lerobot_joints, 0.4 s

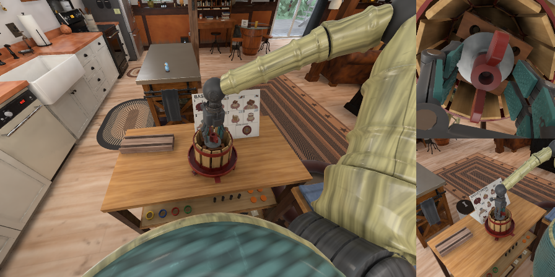R joints 137 45 38 127 -72 -61 63, 585 -213 213, 1 0 -100, -1 -100 0, 64. Torso joints 677. Base. Camera 126 -27 706, 65 -23 -72, -33 -94 0
{"j1.pos": 136.8, "j2.pos": 45.1, "j3.pos": 38.5, "j4.pos": 126.8, "j5.pos": -71.8, "j6.pos": -61.2, "j7.pos": 62.9, "grip.pos": 58, "t1.pos": 677.2, "forward.pos": 0.0, "left.pos": 0.0, "turn_left.pos": 0.0}

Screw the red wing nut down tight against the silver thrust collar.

{"j1.pos": 139.5, "j2.pos": 46.1, "j3.pos": 40.3, "j4.pos": 126.5, "j5.pos": -68.6, "j6.pos": -64.5, "j7.pos": 61.4, "grip.pos": 58, "t1.pos": 676.0, "forward.pos": 0.0, "left.pos": 0.0, "turn_left.pos": 0.0}
